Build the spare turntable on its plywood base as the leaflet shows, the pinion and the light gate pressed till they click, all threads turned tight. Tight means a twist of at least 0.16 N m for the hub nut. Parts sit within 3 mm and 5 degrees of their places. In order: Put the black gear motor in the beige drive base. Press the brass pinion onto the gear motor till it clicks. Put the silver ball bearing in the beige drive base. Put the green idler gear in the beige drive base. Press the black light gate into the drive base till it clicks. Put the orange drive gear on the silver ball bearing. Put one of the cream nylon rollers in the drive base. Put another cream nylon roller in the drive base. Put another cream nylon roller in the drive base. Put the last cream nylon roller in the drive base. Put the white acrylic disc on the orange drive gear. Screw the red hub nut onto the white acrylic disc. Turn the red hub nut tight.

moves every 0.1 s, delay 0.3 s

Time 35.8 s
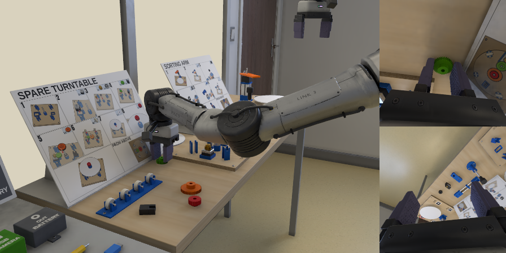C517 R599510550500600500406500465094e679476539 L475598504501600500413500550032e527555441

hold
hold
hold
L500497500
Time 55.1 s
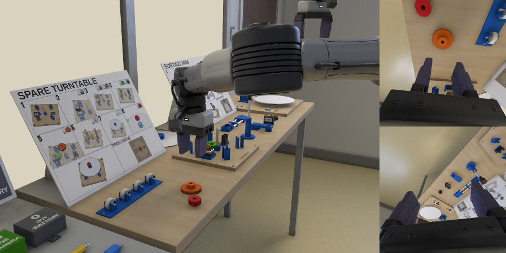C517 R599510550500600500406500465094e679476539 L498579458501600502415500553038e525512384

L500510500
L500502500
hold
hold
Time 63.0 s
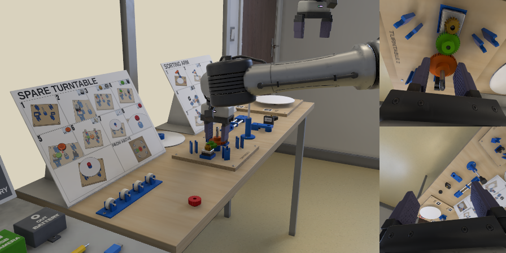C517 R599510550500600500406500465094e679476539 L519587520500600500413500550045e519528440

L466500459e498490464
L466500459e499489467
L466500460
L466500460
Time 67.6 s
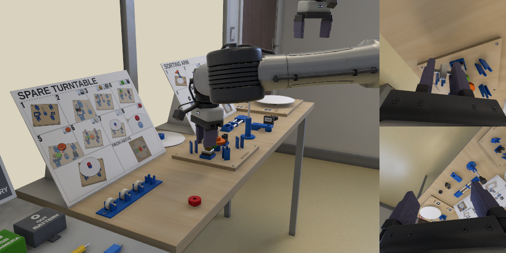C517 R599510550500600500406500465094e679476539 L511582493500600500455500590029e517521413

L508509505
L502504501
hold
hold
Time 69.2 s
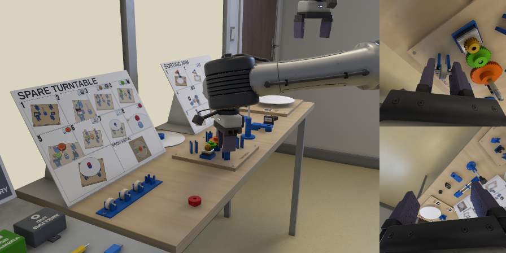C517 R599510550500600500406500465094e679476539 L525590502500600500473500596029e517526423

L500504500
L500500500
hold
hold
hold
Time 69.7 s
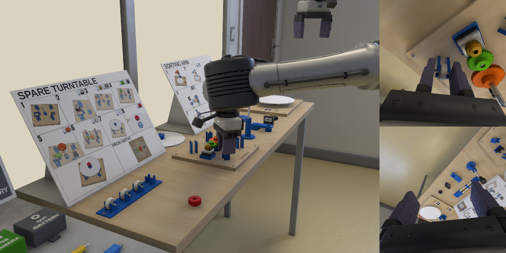C517 R598510550500600500406500465094e679476539 L525592502500600500473500596029e517526423

hold
hold
L500500500500500500515
hold
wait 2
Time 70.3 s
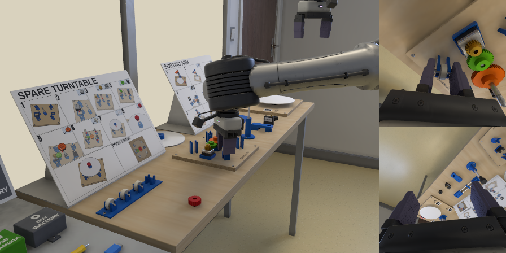C517 R599510550500600500406500465094e679476539 L525592502500600500473500596029e517526423

hold
hold
L499495500
L498483498
L491475493500497500500
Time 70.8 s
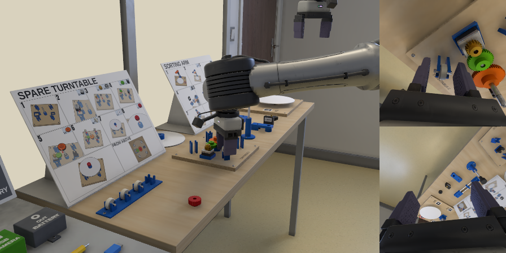C517 R599510550500600500406500465094e679476539 L525592502500600500473500596044e517526423

L477481481500492500500
L466491471500487500500
L461498467500485500500
L460500467500485500500
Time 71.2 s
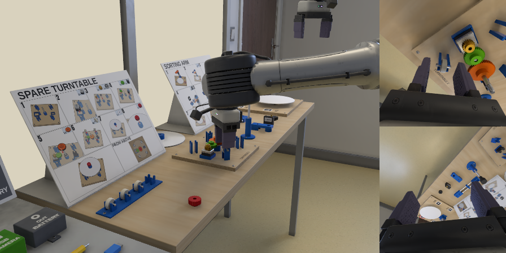C517 R599510550500600500406500465094e679476539 L522585500500600500470500595044e517524421

L460500468500485500500
L460500467500485500500
L460500467500485500500
L460500467500485500500
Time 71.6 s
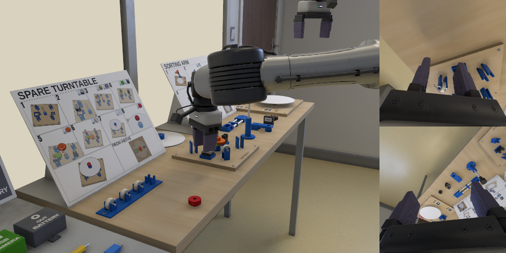C517 R599510550500600500406500465094e679476539 L505584487500600500451500587044e518521409

L460500468500486500500
L460500467500485500500
L461500467500485500500
L461500467500485501500
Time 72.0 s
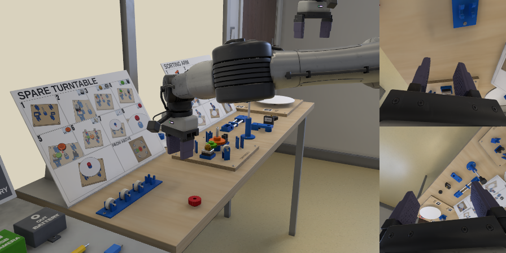C517 R599510550500600500406500465094e679476539 L488584473500600500433500574044e519518401

L461502468499486501500
L467508473499488500500
L481516485500493500500
L494519495
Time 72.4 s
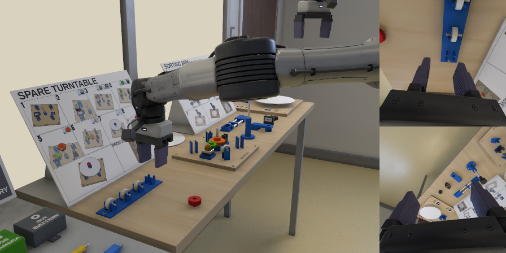C517 R599510550500600500406500465094e679476539 L471584459500600501418500557044e520516397

L500512500
L500504501
hold
hold
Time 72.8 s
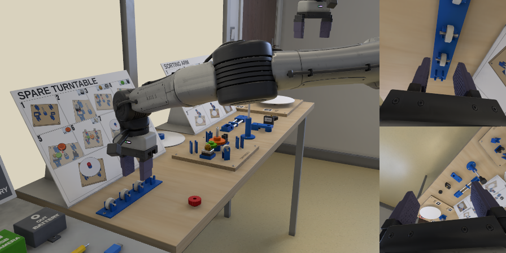C517 R599510550500600500406500465094e679476539 L464590453501600500413500550044e519518399

L501509501500499500500
L501517501
L500520501
L500518500
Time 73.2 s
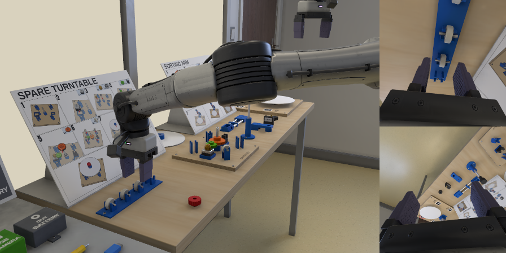C517 R599510550500600500406500465094e679476539 L463590454500600500413500550044e519518400

L500511500
L500504500
hold
hold
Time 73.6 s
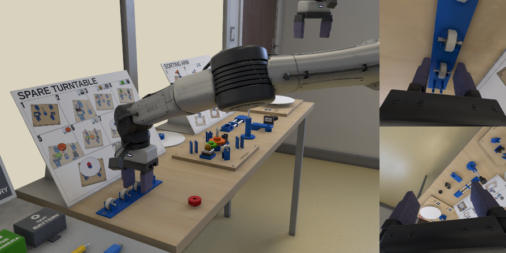C517 R599510550500600500406500465094e679476539 L464598454500600500413500549044e519521402

L500500500500500500472
hold
hold
hold
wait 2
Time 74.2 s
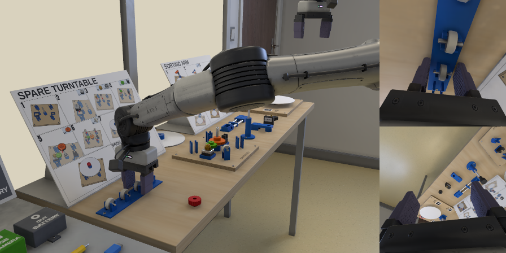C517 R599510550500600500406500465094e679476539 L464599454500600500413500549044e519521402

hold
hold
L500491500
L500476500
L502461502
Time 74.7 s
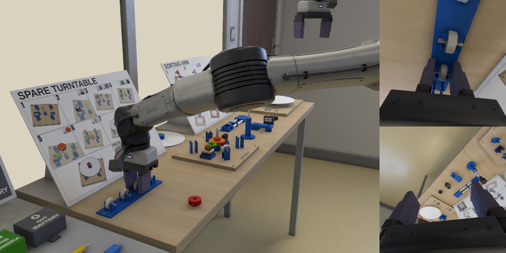C517 R599510550500600500406500465094e679476539 L463599454500600500413500549029e519521402

L505452506500499500500
L514454514500496500500
L524463524500492500500
L533477533500490499500
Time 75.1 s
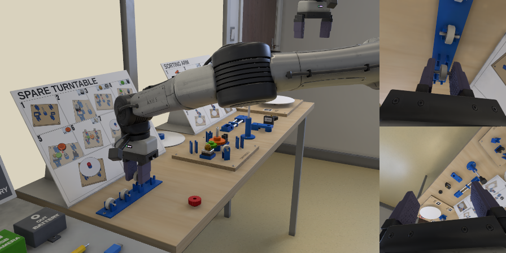C517 R599510550500600500406500465094e679476539 L464589454500600500413500549029e519518399

L537489538500489499500
L539497540500488500500
L540500540500488500500
L540500540500488499500e495505520
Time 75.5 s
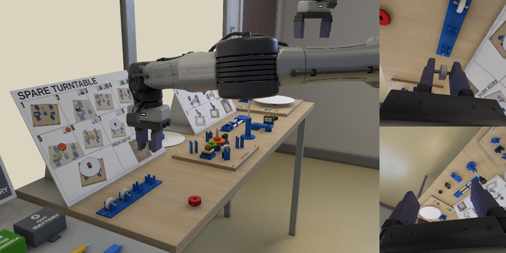C517 R599510550500600500406500465094e679476539 L473573463500600500408500540029e520515397

L540500540500488499500e494505523
L539501540500488500500e494504526
L539501540500488500500e496507527
L539499540500488499500
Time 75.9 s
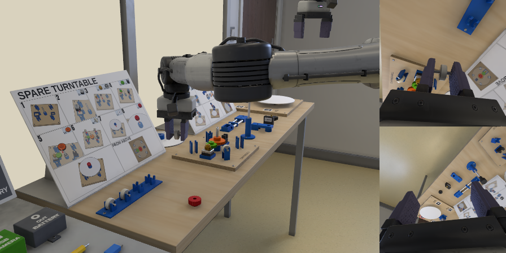C517 R599510550500600500406500465094e679476539 L490573480500600500403500524029e518518403

L540500540500488499500
L540500540500488500500
L539501539500488500500
L539501539500488500500
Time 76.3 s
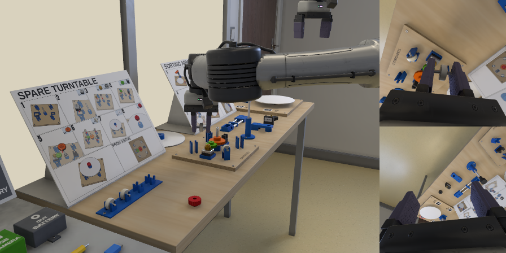C517 R599510550500600500406500465094e679476539 L507573496500600500400500506029e517520416

L539502539501488500500
L535509536501489500500e506508539
L530521530500491499500e507510533
L521528520500494500500e507513525
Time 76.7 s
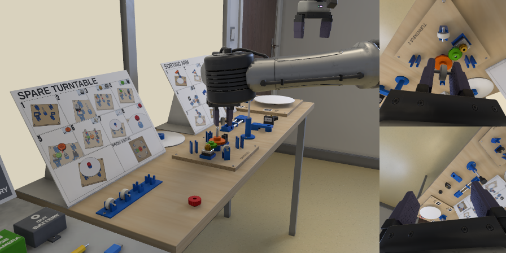C517 R599510550500600500406500465094e679476539 L525573513500600500401500488029e517524432

L510530510500497500500e505513513
L503523503e502507504
L500511500e501505501
Le500501500
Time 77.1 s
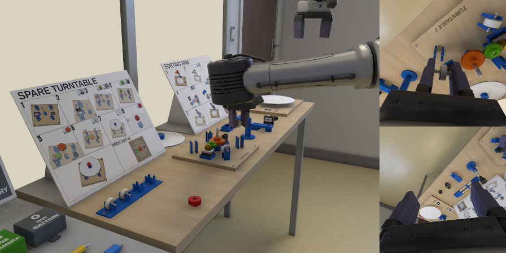C517 R599510550500600500406500465094e679476539 L537580526500600500403500475029e520529446

hold
L500500500
hold
L500501500
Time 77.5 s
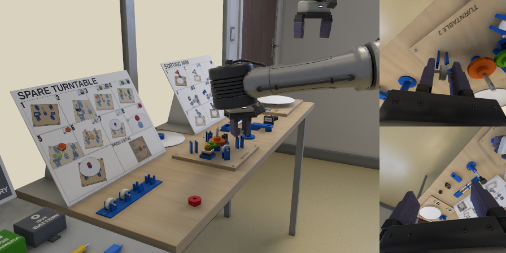C517 R599510550500600500406500465094e679476539 L538586526500600500403500474029e521531447

L500503501
L500505501
L500506500
L500506500
L500506500
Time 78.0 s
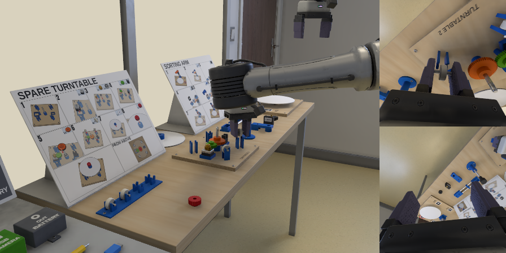C517 R599510550500600500406500465094e679476539 L538587527500600500403500474029e521531447

L500506500
L500506500
L500506500
L500506500
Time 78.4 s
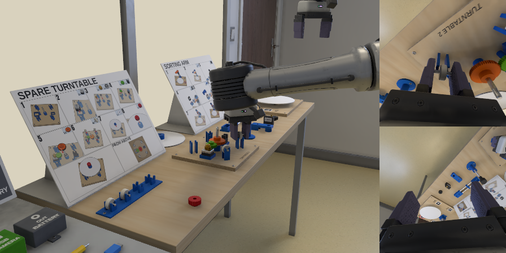C517 R599510550500600500406500465094e679476539 L538590527500600500403500474029e521532447

L500506500
L500505500
L500500500
hold
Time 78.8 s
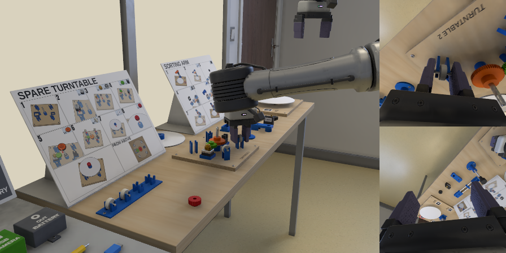C517 R599510550500600500406500465094e679476539 L538592526500600500403500474029e521533448

hold
hold
hold
hold
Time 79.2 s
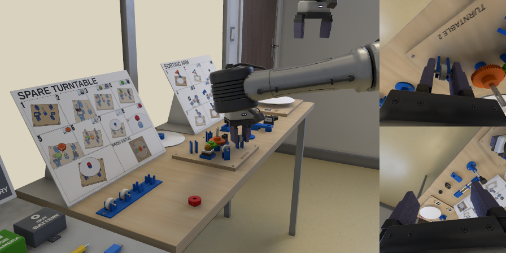C517 R599510550500600500406500465094e679476539 L539592527500600500403500474029e521534447

L500500500500499500515
hold
hold
hold
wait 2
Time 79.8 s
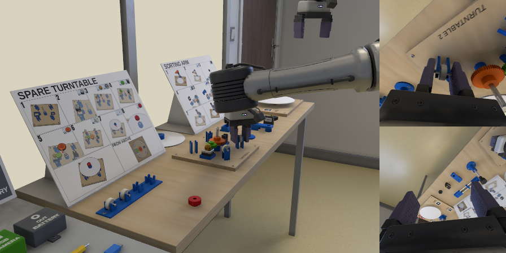C517 R599510550500600500406500465094e679476539 L539592527500600500404500473029e522534447

L500495500
L499481499
L495468496500502500500
L488460488500504500500
